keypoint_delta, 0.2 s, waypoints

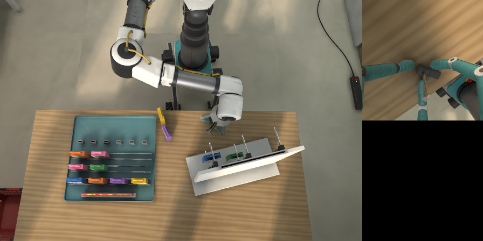R 141 1121 343, -7 99 14, -38 -16 91, 29, tips 0 -21 199, 18 10 200, -18 11 199. Base. Camera 1139, 0 95 30, 100 0 0

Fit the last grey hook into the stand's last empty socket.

R500502500506501497496500502t500500500i500500500m500500500 B500500500
